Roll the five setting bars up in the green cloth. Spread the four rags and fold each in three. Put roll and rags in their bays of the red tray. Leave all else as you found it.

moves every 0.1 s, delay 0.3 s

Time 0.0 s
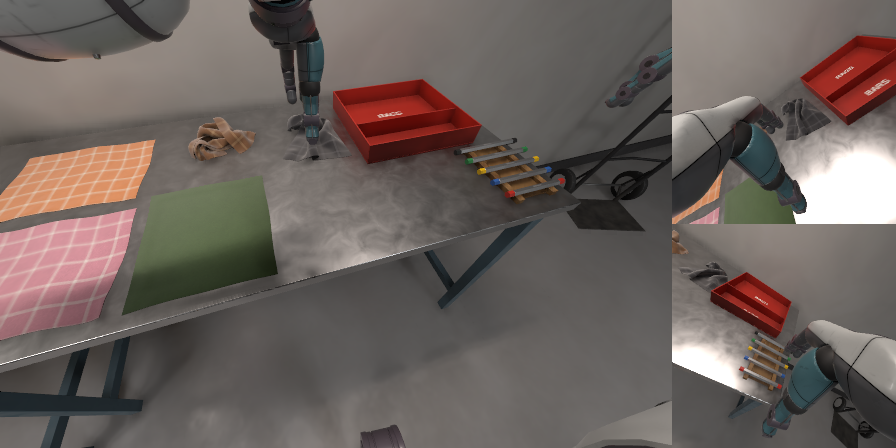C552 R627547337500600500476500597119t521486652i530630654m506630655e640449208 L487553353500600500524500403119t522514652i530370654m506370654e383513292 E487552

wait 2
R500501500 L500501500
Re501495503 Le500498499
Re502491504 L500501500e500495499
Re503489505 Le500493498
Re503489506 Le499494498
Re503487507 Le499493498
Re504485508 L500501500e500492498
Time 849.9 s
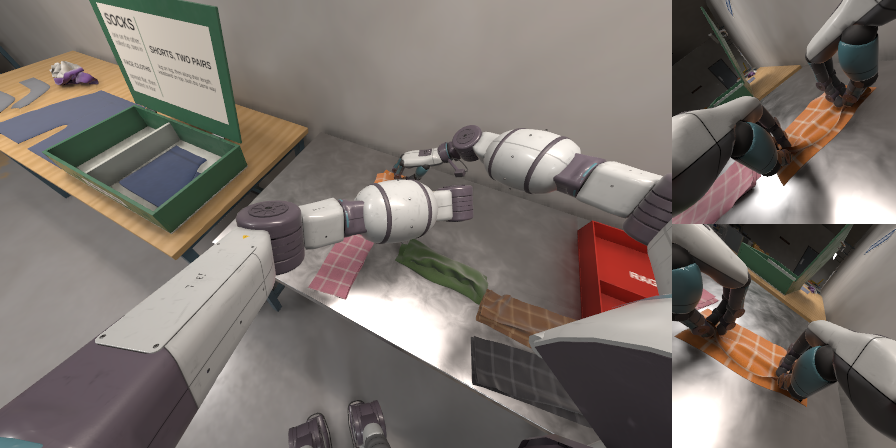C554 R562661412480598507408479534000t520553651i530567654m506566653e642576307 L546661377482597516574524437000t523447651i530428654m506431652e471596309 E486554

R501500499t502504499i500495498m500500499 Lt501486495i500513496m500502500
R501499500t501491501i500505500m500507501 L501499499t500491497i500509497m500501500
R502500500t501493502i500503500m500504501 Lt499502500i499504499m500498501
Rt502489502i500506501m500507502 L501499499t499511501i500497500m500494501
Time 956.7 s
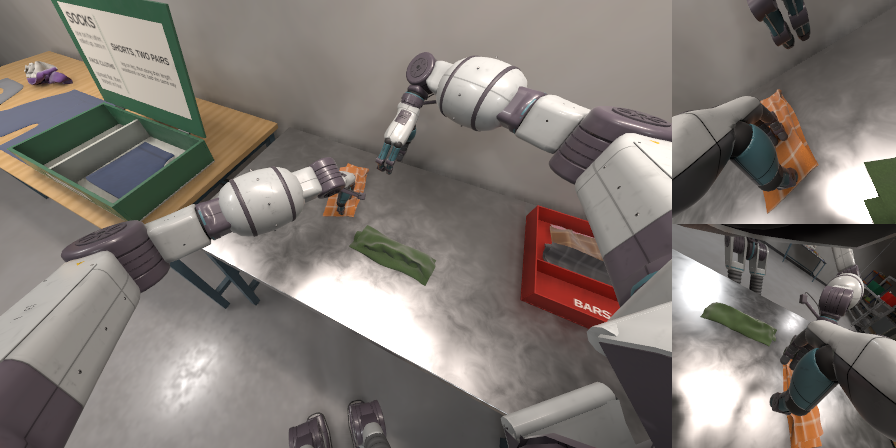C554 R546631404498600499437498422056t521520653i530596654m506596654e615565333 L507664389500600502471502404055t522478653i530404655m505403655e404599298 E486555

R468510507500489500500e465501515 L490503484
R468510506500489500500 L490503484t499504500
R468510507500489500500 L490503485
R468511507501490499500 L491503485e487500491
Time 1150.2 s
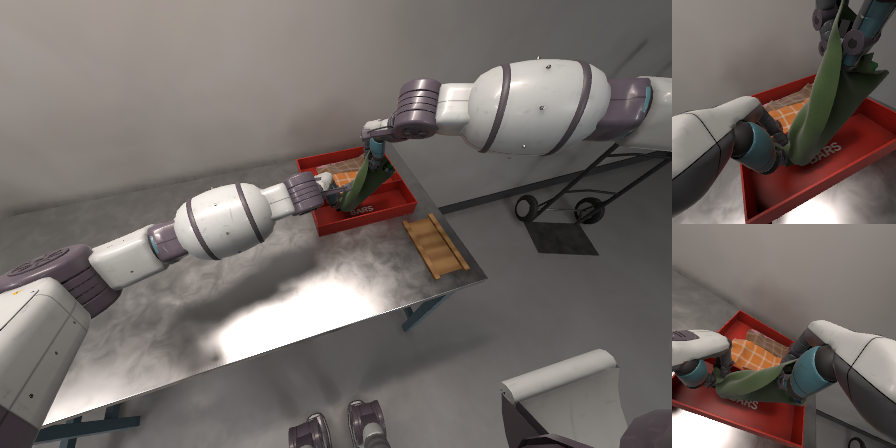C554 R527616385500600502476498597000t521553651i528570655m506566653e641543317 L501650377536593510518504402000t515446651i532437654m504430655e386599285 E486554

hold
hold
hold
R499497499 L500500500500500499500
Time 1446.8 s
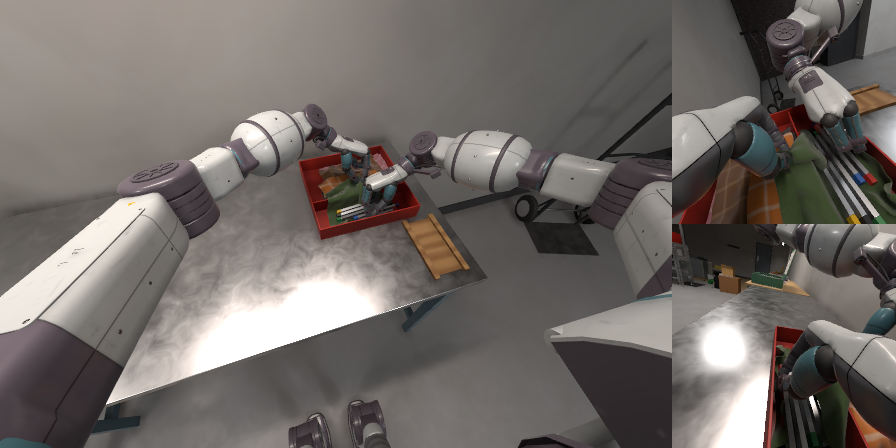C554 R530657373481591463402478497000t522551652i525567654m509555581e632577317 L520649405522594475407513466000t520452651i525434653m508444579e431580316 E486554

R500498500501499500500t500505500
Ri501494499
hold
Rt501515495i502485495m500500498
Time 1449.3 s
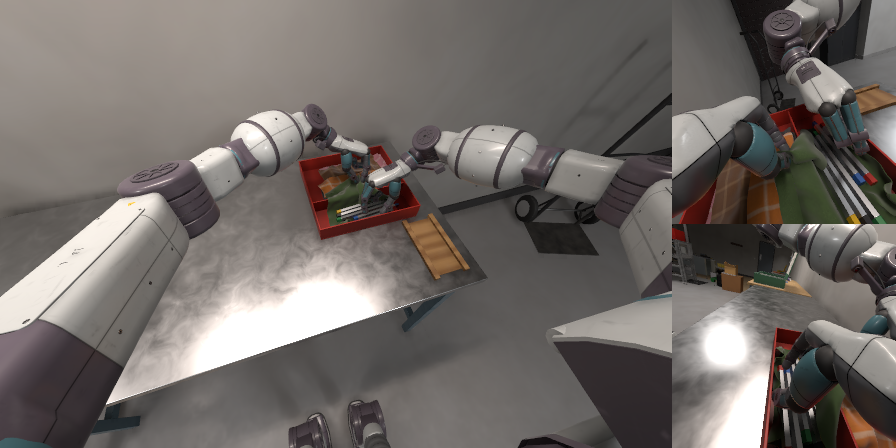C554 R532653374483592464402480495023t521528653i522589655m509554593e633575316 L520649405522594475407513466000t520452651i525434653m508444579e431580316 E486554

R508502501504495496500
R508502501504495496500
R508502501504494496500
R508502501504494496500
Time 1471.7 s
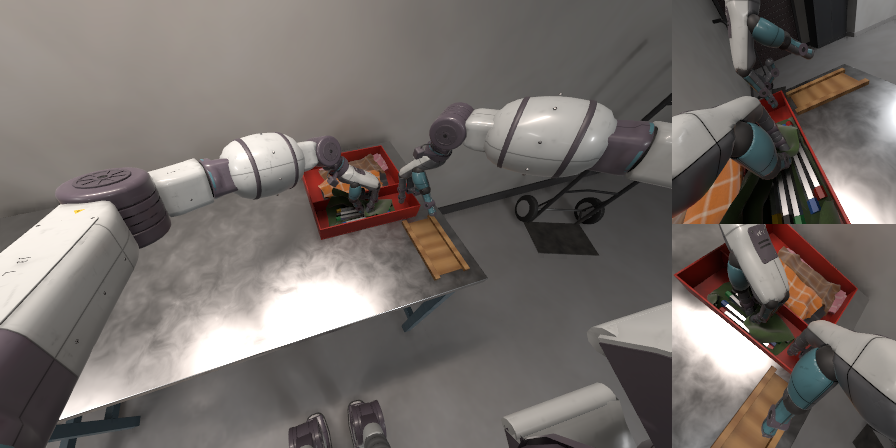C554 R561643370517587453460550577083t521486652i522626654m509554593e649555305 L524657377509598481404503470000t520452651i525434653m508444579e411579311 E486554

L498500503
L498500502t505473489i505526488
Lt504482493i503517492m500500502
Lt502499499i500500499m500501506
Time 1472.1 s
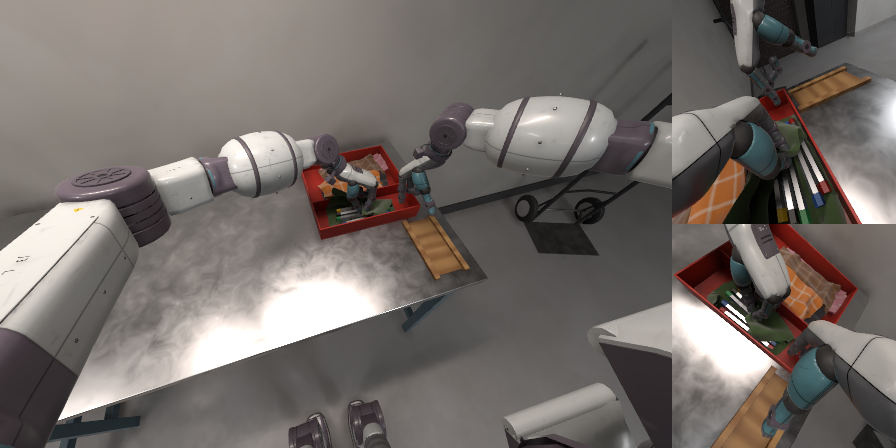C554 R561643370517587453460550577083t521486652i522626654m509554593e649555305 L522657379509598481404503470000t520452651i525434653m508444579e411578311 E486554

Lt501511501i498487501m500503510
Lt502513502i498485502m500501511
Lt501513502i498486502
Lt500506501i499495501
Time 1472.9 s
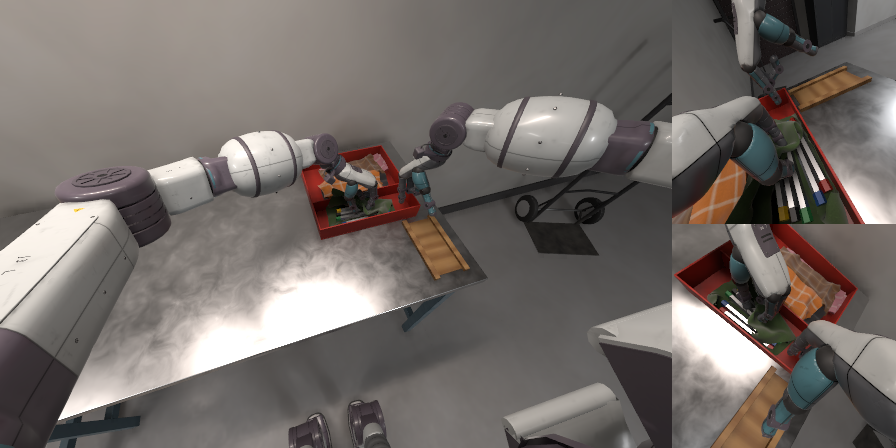C554 R561643370517587453460550577083t521486652i522626654m509554593e649555305 L522657380509598481404503470013t521465653i523419655m509446592e411578311 E486554

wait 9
L500497500
L500493500
L499489499
L499488499
L499487499
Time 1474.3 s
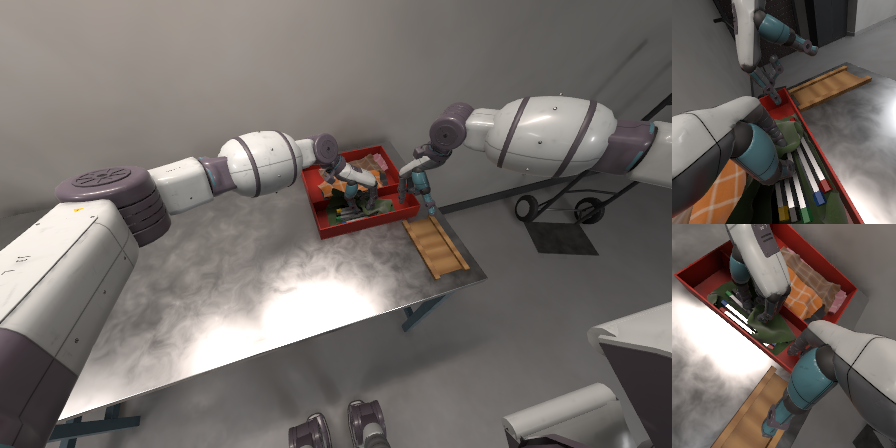C554 R561643370517587453460550577083t521486652i522626654m509554593e649555305 L522657380509598481404503470012t521465653i523419655m509446593e411578311 E486554

L499487499
L499490499
L498493499
L497497498
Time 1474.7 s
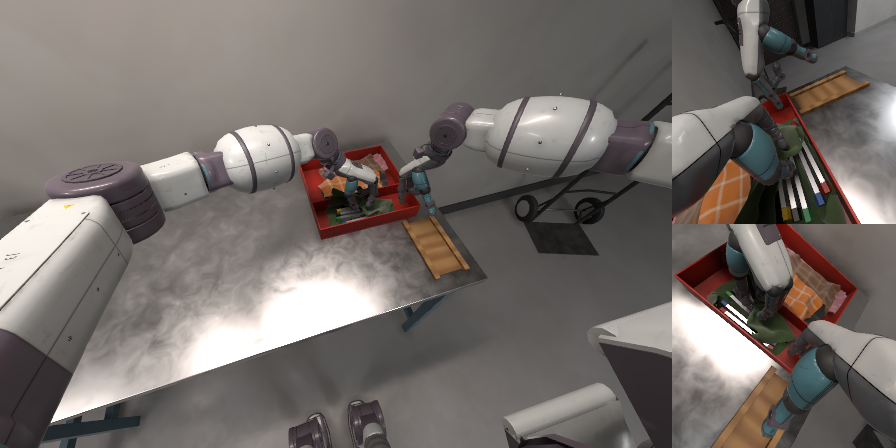C554 R561643370517587453460550577083t521486652i522626654m509554593e650555305 L522652379508598481404503471012t521465653i523419655m509446593e410575311 E486554

L495499497500500501500
L493501495499501502500e495494500
L491501493e494493499
L490501491498501502500e492495498
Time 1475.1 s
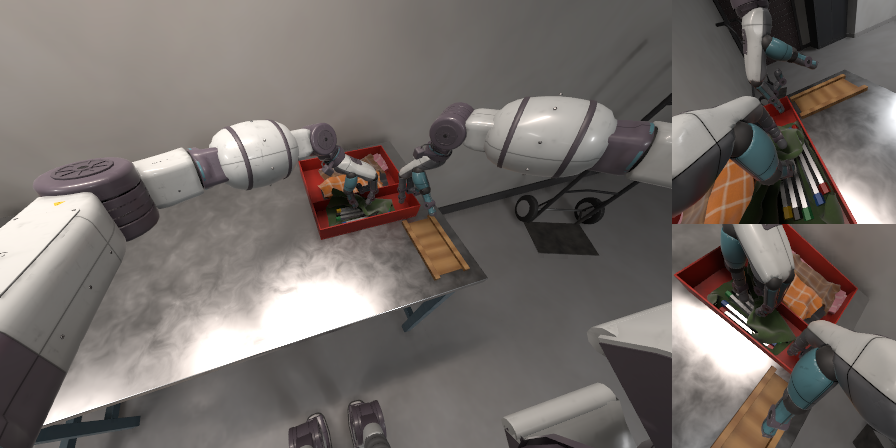C554 R561643370517587453460550577083t521486652i522626654m509554593e649555305 L521649379509598481405503470012t521465653i523419655m509446593e408574311 E486554

L487502490498501503500
L485503489498501504500
L485501489498501504500
L486501489498501504500
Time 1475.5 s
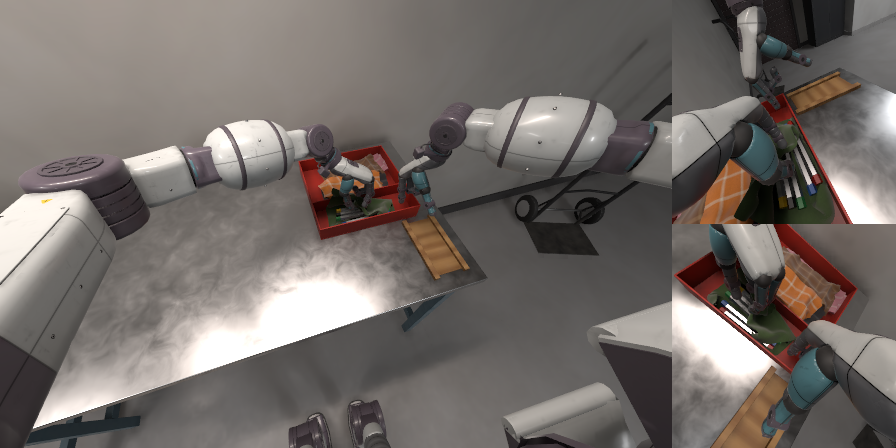C554 R561643370517587453460550577083t521486652i522626654m509554593e649555305 L517649376506598480404500471012t521464653i523419655m509446593e405572311 E486554

L485503488498501504500
L485502489498501504500e491493497
L486502490497501503500e493492498
L488502491498501503500e494494498
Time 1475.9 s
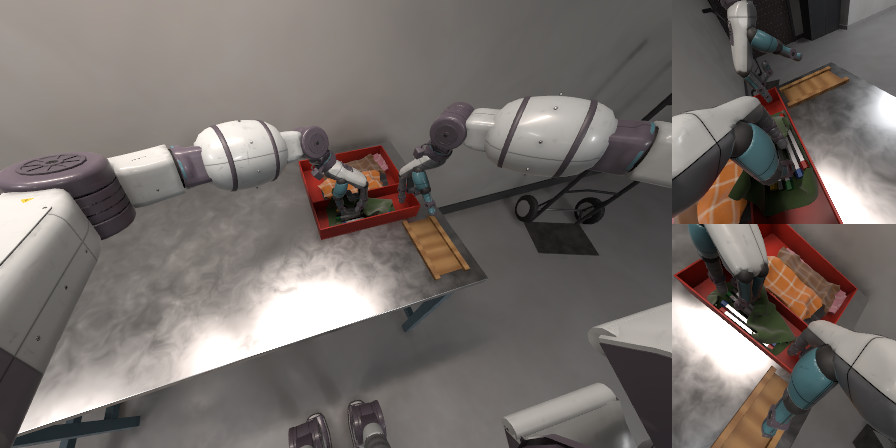C554 R561643370517587453460550577083t521486652i522626654m509554593e650555305 L511650371500597477404494473012t521464653i523419655m509446593e401570309 E486554

L490502492498501503500e494496498
L492501493
L494500496499500502500
L497501498
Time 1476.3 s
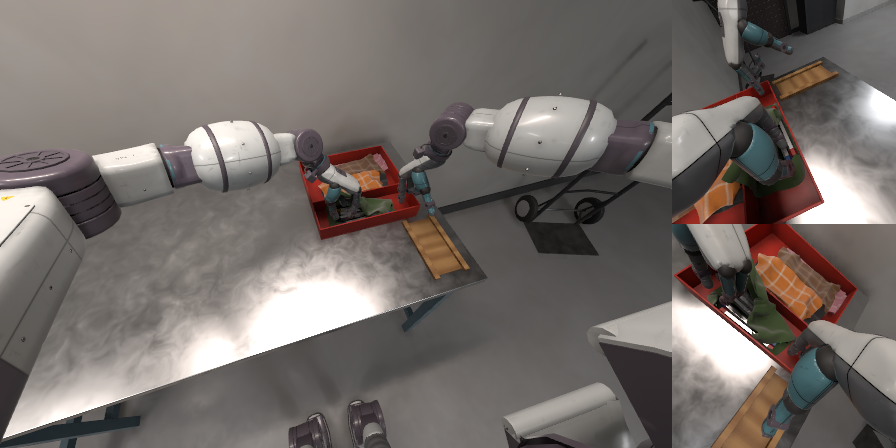C554 R561643370517587453460550577083t521486652i522626654m509554593e649555305 L505651367495597475404489474012t521464653i523419655m509446593e397567308 E486554

hold
hold
hold
L500497502500498499500t500502500i500498500
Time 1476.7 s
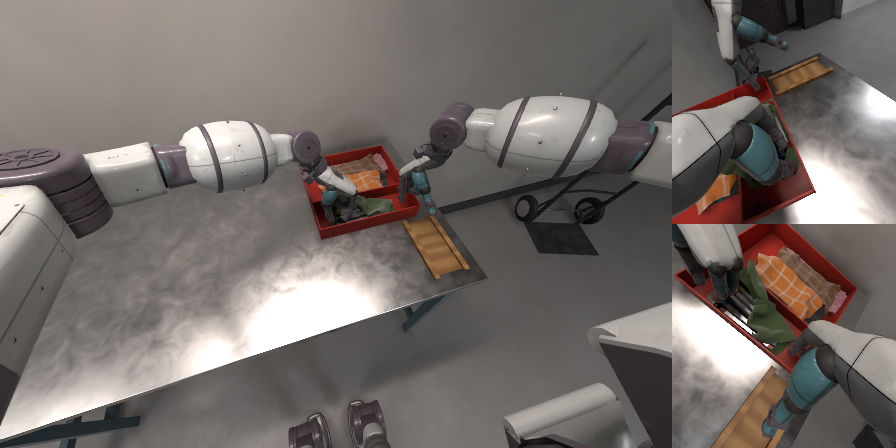C554 R561643370517587453460550577083t521486652i522626654m509554593e650555305 L502651364493596474404486475012t521464653i523419655m509446593e396566307 E486554

L500494503501496499500t500503500
L499492505502495499500i500498500
L499491506503494499500
L498490508503492499500
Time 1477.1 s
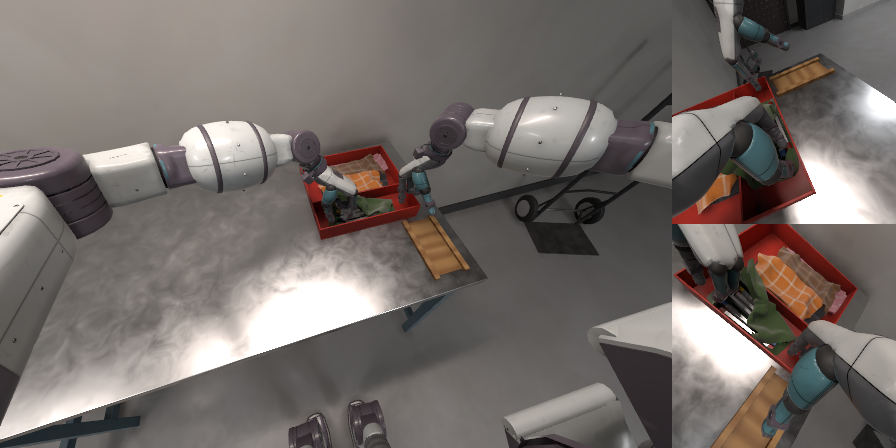C554 R561643370517587453460550577083t521486652i522626654m509554593e649555305 L502651365494596473405486473013t521465653i523419655m509446593e395566307 E486554

L499489508503492499500
L499489509504491499500
L499490509504491499500
L499492509504491500500e495487499
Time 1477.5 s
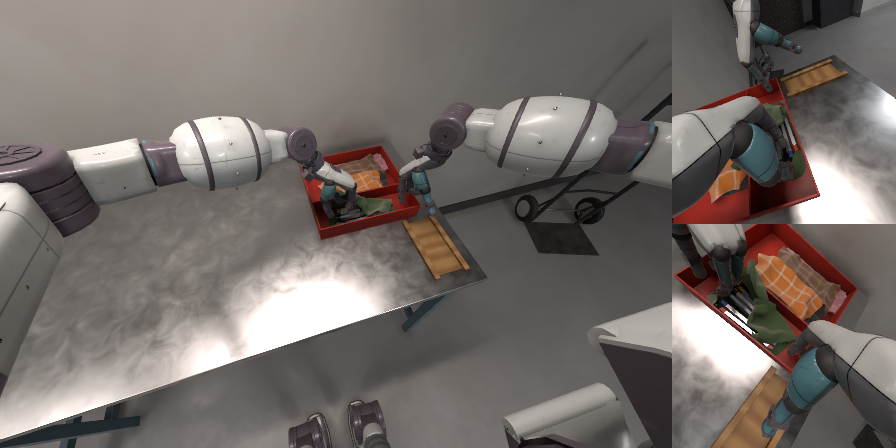C554 R561643370517587453460550577083t521486652i522626654m509554593e650555305 L502647368497597477408489463016t521467653i523417655m509446593e393564306 E486554

L500494510503491500500e497487501
L500496510503491500500e499489501
L500499510503491500500
L500497513504491501500
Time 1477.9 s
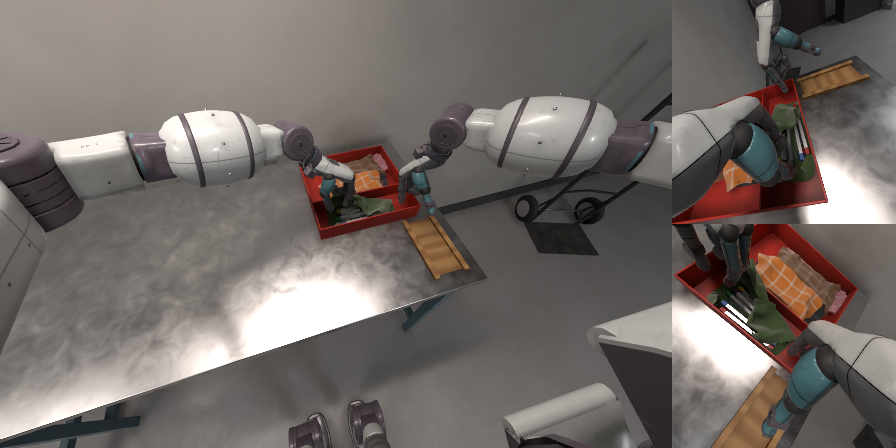C554 R561643370517587453460550577083t521486652i522626654m509554593e650555305 L502643372501598482413492451016t521467653i523417655m509446593e390560306 E486554

L501499514504490501500
L501500515504490501500
L501499515504490501500
L501499514504490501500
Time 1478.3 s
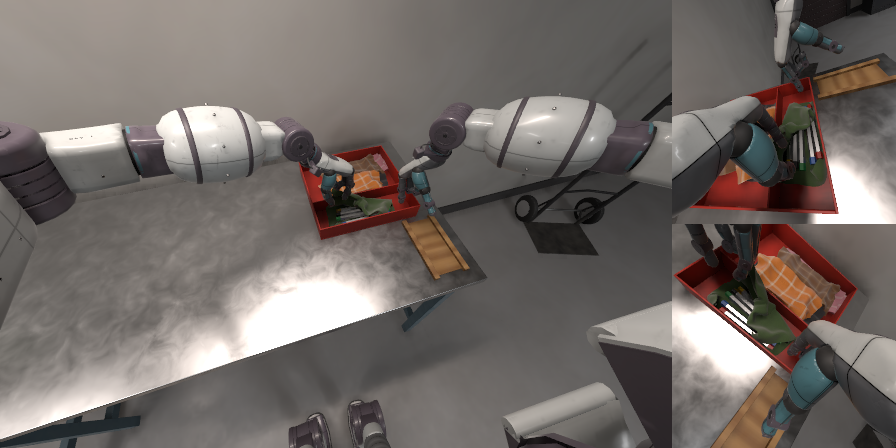C554 R561643370517587453460550577083t521486652i522626654m509554593e649555305 L502642376502599486419493441016t521467653i523417655m509446593e390556306 E486554

L501499514504490501500
L500499513504490501500e504496503
L501499511504491501500e504496503
L501499509504493501500
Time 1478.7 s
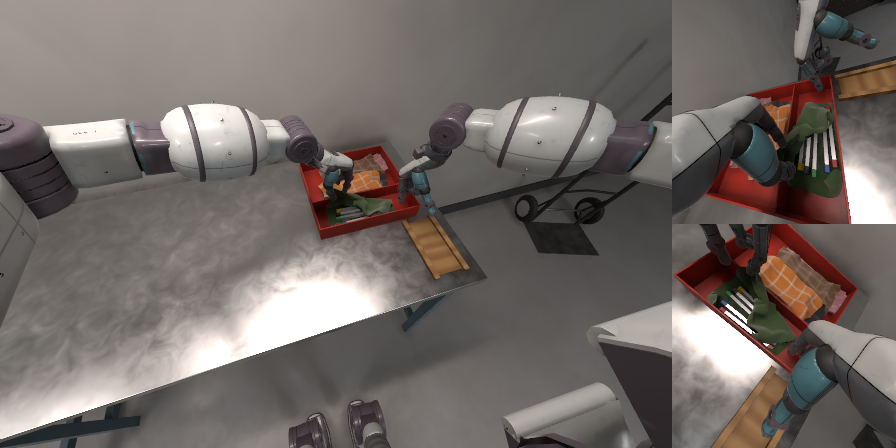C554 R561643370517587453460550577083t521486652i522626654m509554593e649555305 L502642383503600492430496428016t521467653i523417655m509446593e392554308 E486554

L501500506503494501500
L501502505502495500500
L501503503502497500500
L500506502502497501500
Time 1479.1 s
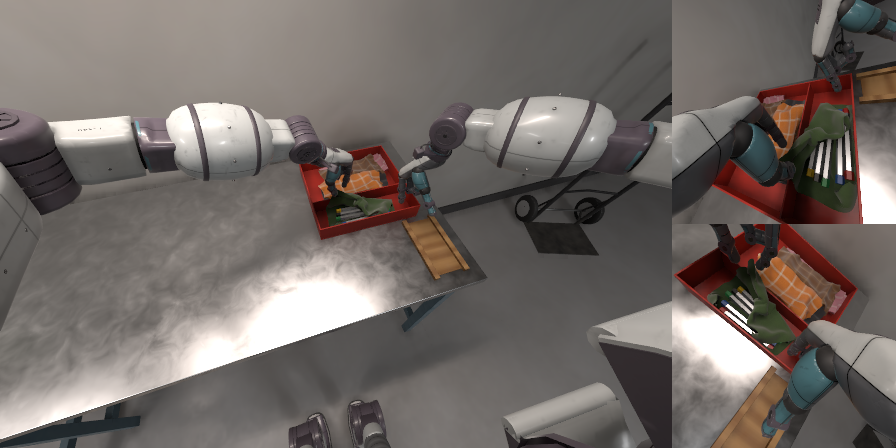C554 R561643370517587453460550577083t521486652i522626654m509554593e649555305 L502642388502600497440499420016t521467653i523417655m509446593e393553309 E486554

L500508502501497501500
L501510502501497501500
L501511502501497501500
L501511501
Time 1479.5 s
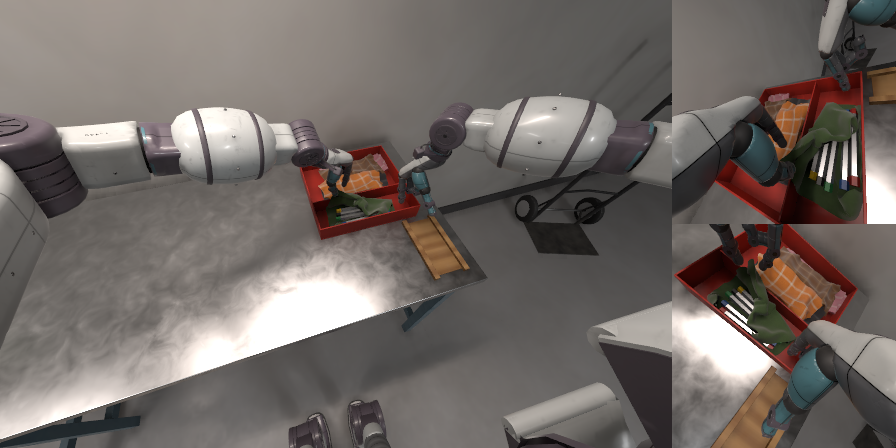C554 R561643370517587453460550577083t521486652i522626654m509554593e649555305 L503643389502600499444500417016t521467653i523417655m509446593e394555309 E486554

L500509501501498501500
L500507501
L500506501501499500500e502502501
hold
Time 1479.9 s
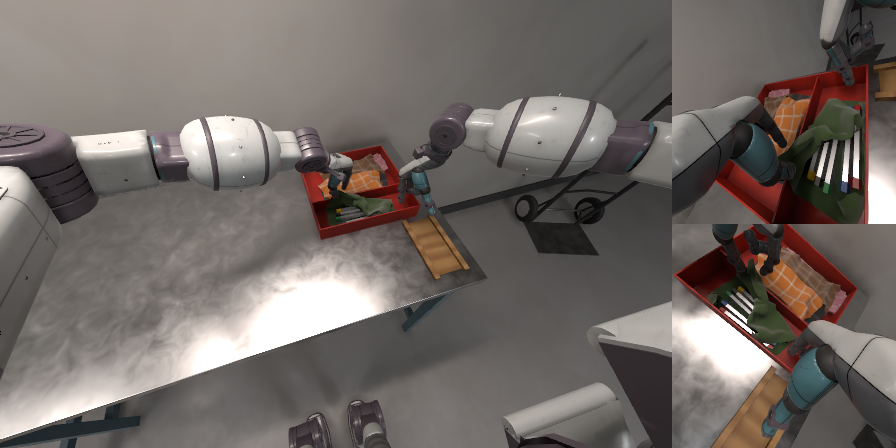C554 R561643370517587453460550577083t521486652i522626654m509554593e649555305 L503647390501600500447500415016t521467653i523417655m509446593e395558309 E486554

L500501500
hold
hold
Lt500498500i500501500
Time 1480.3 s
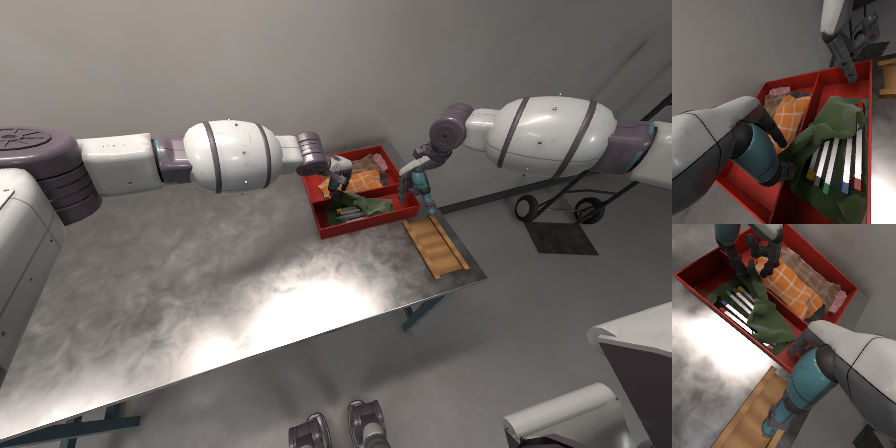C554 R561643370517587453460550577083t521486652i522626654m509554593e649555305 L503650391500600501448501414016t521467653i523417655m509446593e396559309 E486554

hold
Li500503500
Lt500498500
Lt501493499i501508498m500500498
Lt500498500i500502500m500499500
L499500501t500497499i500505499m500500499
Lt500491498i501510498m500500497
Lt500502500i500499500m500500501
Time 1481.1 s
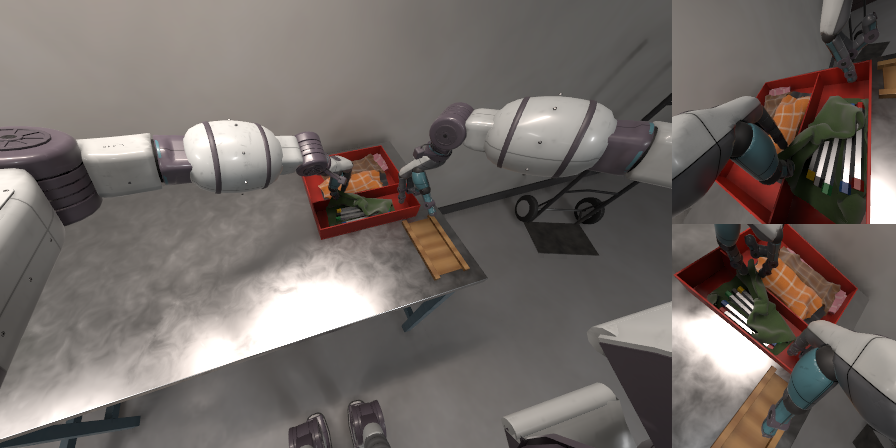C554 R561643370517587453460550577083t521486652i522626654m509554593e649555305 L503650390500600501448501415008t522462653i524423654m509446592e396559309 E486554

Lt499502501
Lt499503502i499494502
Lt500497500i500504500m500500499
Lt501489497i502513497m500501496
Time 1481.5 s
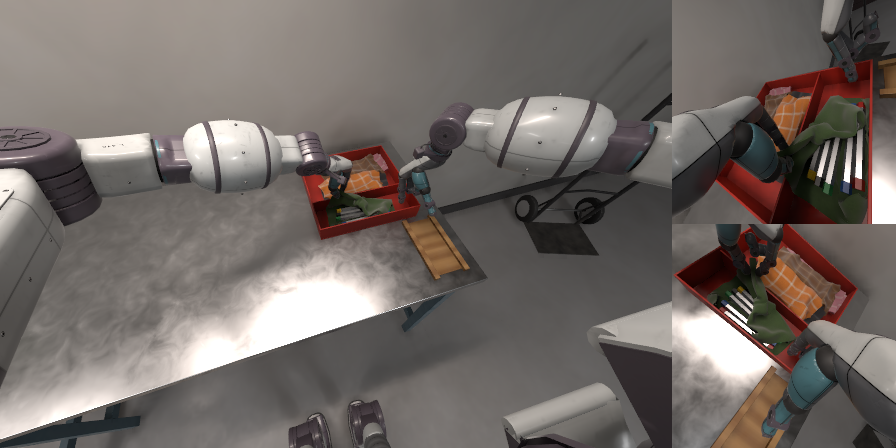C554 R561643370517587453460550577083t521486652i522626654m509554593e649555305 L502650391500600501448501415000t522458652i524429653m509446590e396559309 E486554

Lt500499500i500499500m500501500
Lt500501501i500497501m500500502
L499500500t499505502i499495502
Lt500499499i500503499m500499500
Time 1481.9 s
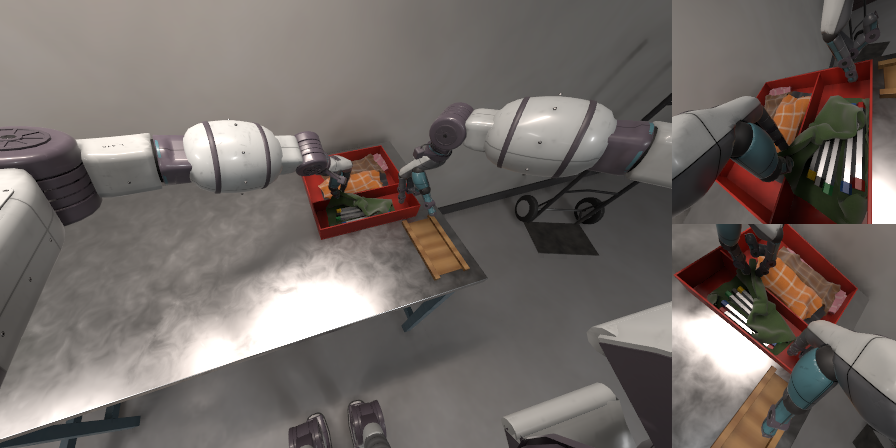C554 R561643370517587453460550577083t521486652i522626654m509554593e649555305 L502650391500600501448501415000t522456652i525431653m509446590e396559309 E486554

Lt499500500i500499500m500499500
Lt500499500i500499500m499500500
Lt500496499i500503499m500500499
Lt502488497i502512497m500501496
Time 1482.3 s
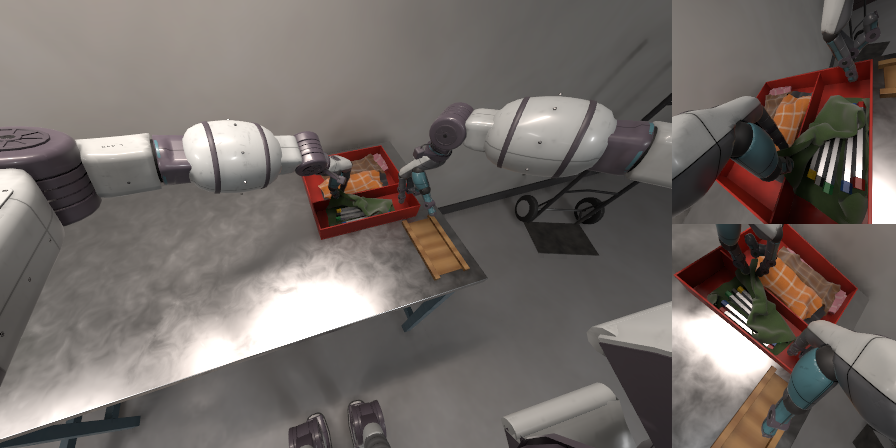C554 R561643370517587453460550577083t521486652i522626654m509554593e649555305 L502650391500600501448501415002t521458653i524428654m509445593e396559309 E486554

Lt502483495i503517495
Lt500503501i500497501m500500501
Lt500497500i500501500m500500501
L500501500t501492498i501506498m500500497
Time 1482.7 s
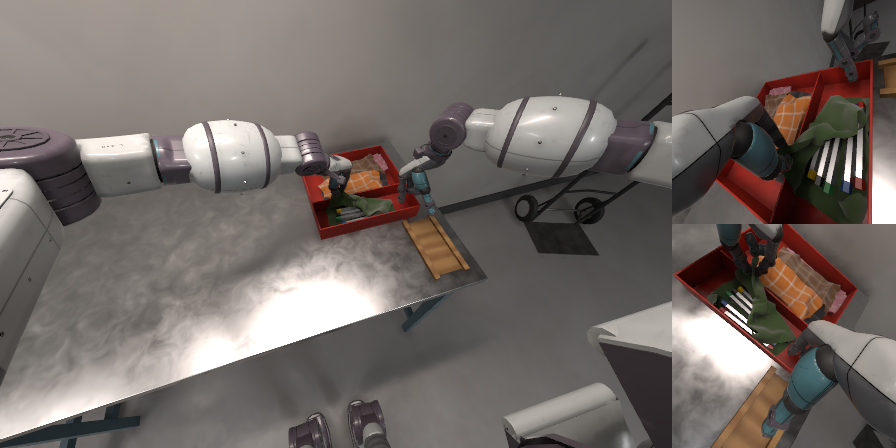C554 R561643370517587453460550577083t521486652i522626654m509554593e649555305 L502650391500600501448501415000t522454652i525430653m508445591e396559309 E486554

Lt501488496i501511496
L499500500t501486495i502513495
Lt501484494i502515494m500500496
L499500501t502480492i503519492m500500496
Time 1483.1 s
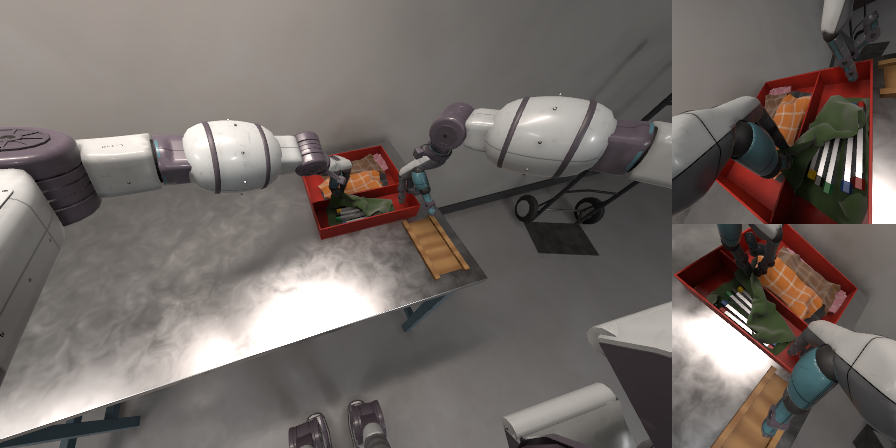C554 R561643370517587453460550577083t521486652i522626654m509554593e649555305 L502650391500600501448501415000t522452652i525432654m508446589e396559309 E486554

Lt503473489i505525488
Lt503473488i505526488m500500496
Lt503472488
Lt504472488i505527487m500499497
